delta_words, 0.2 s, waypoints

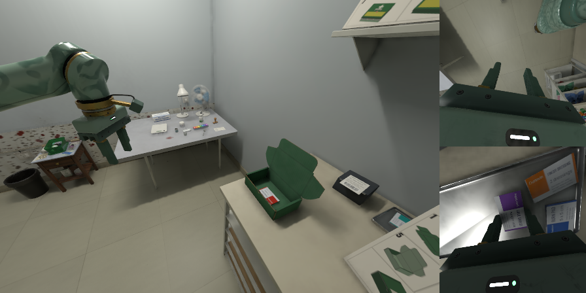R 780 565 84, 18 98 5, 32 -2 -95, 49. L -279 245 331, -1 100 0, -11 0 -99, 50. Base. Head 6 34. Camera 1417, 0 56 83, 100 0 0

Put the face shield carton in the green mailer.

R left 1 up 28 tipaway 0 close 4 L right 0 tipaway 0 B500500501 E501503
